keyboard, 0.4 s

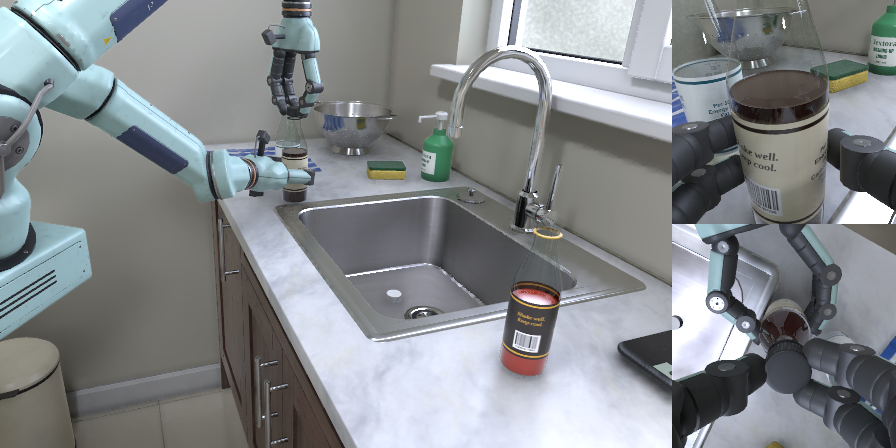R -77 223 1175, 0 100 1, -69 0 73, 19, tips 0 -22 176, 15 22 177, -15 18 177. L -81 367 1171, 45 23 86, 89 0 -46, 49, tips 0 36 176, 15 -35 178, -15 -35 178. Camera 1335, 1 39 92, 100 -3 0

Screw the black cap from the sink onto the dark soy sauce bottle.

R> a1 s1 e36 x14 L> x15 thumb 0 4 2 index 0 -1 1 middle 0 -1 1
